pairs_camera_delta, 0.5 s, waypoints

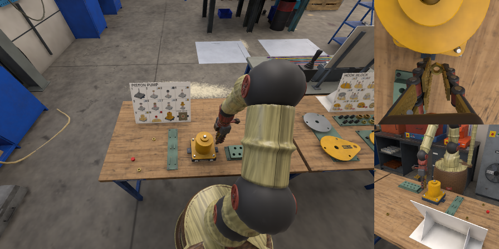R 198 95 931, 0 61 79, -26 -76 59, 18. Base. Camera 1734, 0 -61 -79

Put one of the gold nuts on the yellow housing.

position x=+6 y=+41 z=-32 rotation rx=-0.4 ry=-18.6 rz=-23.5 grip=-10 | base forward=+0 left=+0 turn_left=+0.0
